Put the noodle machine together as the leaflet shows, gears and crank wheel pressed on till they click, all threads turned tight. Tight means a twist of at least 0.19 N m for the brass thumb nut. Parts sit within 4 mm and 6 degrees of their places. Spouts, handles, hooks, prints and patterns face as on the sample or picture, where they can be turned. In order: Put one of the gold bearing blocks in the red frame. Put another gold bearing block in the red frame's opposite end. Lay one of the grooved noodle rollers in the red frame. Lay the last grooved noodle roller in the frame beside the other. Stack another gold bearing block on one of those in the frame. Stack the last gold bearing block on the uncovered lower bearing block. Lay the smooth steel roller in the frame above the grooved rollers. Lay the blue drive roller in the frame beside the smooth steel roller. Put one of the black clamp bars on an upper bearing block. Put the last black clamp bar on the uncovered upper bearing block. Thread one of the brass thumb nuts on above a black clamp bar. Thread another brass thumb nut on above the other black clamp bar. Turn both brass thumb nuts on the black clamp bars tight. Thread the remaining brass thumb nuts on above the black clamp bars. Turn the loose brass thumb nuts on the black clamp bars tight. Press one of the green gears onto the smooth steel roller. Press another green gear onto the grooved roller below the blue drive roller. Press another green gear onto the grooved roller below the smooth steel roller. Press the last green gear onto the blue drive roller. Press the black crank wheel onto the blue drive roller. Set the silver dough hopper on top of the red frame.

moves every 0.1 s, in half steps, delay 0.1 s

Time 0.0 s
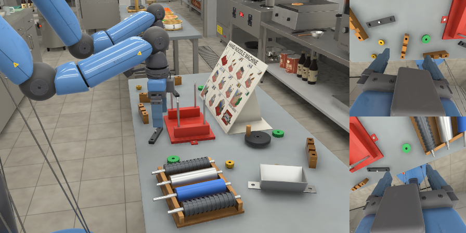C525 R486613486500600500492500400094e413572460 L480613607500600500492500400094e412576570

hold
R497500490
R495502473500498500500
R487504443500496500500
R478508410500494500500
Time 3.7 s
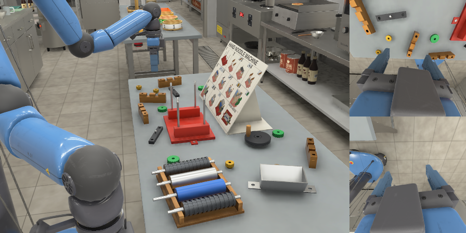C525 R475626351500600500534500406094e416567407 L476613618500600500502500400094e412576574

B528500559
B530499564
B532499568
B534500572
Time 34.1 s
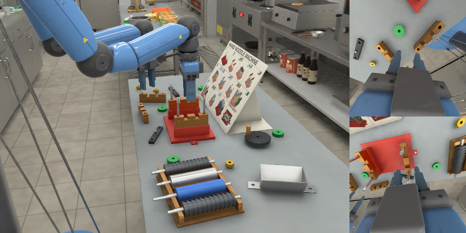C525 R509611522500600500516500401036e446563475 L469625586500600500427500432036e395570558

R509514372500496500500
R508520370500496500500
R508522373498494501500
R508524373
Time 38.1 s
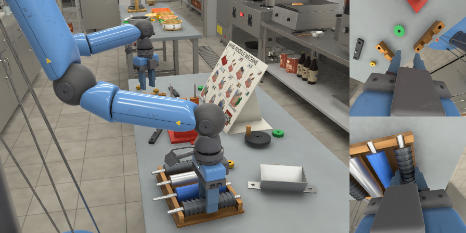C525 R517644424500600499528499404036e441568442 L469625586500600500427500432036e395570558

hold
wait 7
R502486499
R500468504502500499500
R496442523503492496500
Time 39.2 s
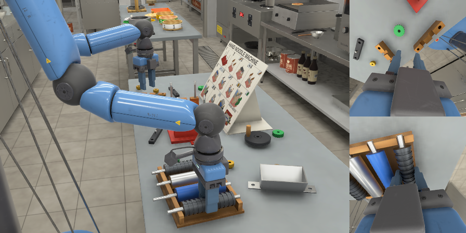C525 R517643424500600499528499404036e441569442 L469625586500600500427500432036e395570558

R491426546503482494500
R485430577505468488500
R482446604506458483500
R484456616506452481500
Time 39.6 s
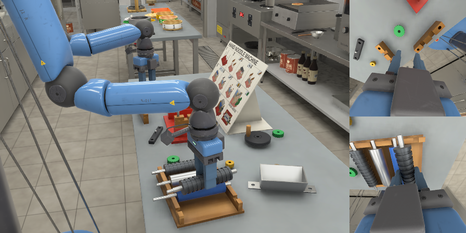C525 R515630433505600502541500409036e433571446 L469625586500600500427500432036e395570558

R489456618503450480500
R496454617501450481500
R502452615499450482500
R506452615496452484500
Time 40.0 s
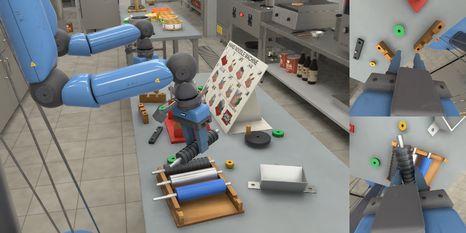C525 R513620459518598508571493430036e423573450 L469625586500600500427500432036e395570558

R509454616491454484500
R508460619491458487500
R505466621490460490500
R500476621488462491500
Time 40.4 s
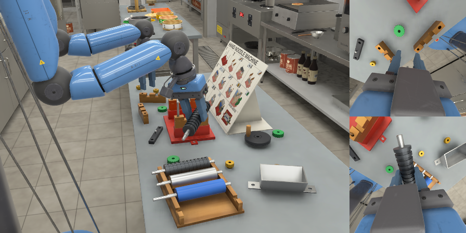C525 R514611484525596510589481459036e425572454 L469625586500600500427500432036e395570558

R496484621489464492500
R491492621490468494500
R490496619488470495500
R487504614488472495500
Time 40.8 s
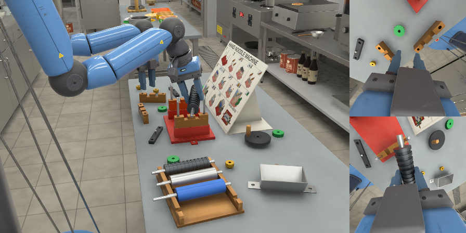C525 R513608511528596508595473486036e432570463 L469625586500600500427500432036e395570558

R486512608489474497500
R487520594492478498500
R490526576495482498500
R492532552495488498500
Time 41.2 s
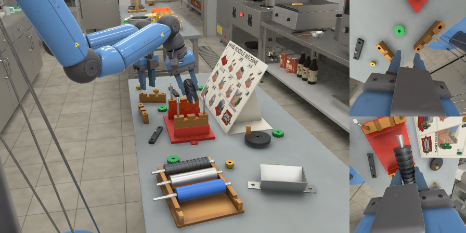C525 R511611535529596505595471508036e438566475 L469625586500600500427500432036e395570558

R496534530497492499500
R497526515
R498514505500498500500
R498506501
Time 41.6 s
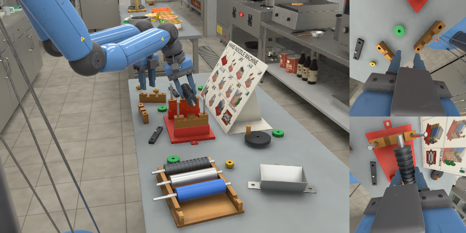C525 R510618544529596505594471515036e440563480 L469625586500600500427500432036e395570558

hold
hold
hold
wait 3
R507504501
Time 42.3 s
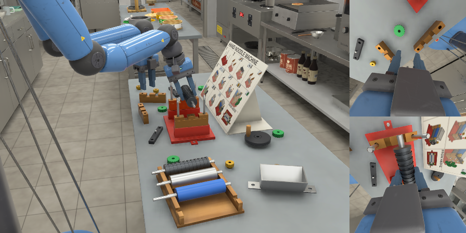C525 R510619544529596505594471516036e440563481 L469625586500600500427500432036e395570558

R514512501
R515516503499502498500
R514518501
R507516501
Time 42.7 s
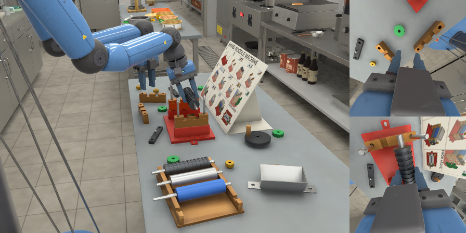C525 R512622544529596504594470515036e442562482 L469625586500600500427500432036e395570558

R502514499
R499510498
R499508498
R498504501
